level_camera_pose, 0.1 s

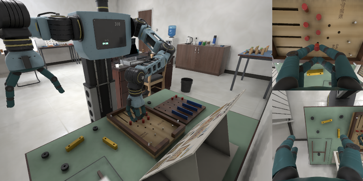R -317 177 383, 0 100 0, 74 0 67, 112, tips 19 -66 131, 19 66 131, -19 66 131, -19 -66 131. L -9 399 553, 0 100 1, 69 1 -73, 8, tips 18 10 131, 19 -14 131, -19 -5 128, -19 6 128. Base. Camera 1256, -1 41 91, 100 2 0
R421544346500600500574500567112t500500500i500500500m500500500r500500500 L498600388500600501569501427008t500500500i500500500m500500500r500500500 B500500500

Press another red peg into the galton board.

L497604387500600500569500428000t500488495i500520491m500511494r500489494
